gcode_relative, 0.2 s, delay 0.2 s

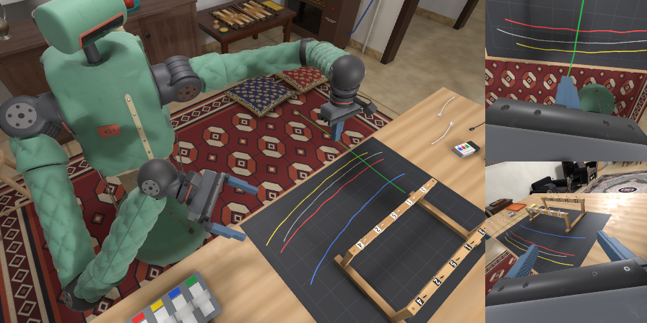R 678 198 1035, 62 72 -31, 75 -66 0, 110. L 540 581 975, 14 1 -99, 2 -100 -1, 0. Camera 960 50 1586, -58 29 -76, 46 89 -1

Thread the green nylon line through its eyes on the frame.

T1 G91 G1 X0.0 Y0.1 Z0.0
T2 G91 G1 X7.3 Y2.5 Z-0.5 A0.0 B0.0 C0.0 S0.5
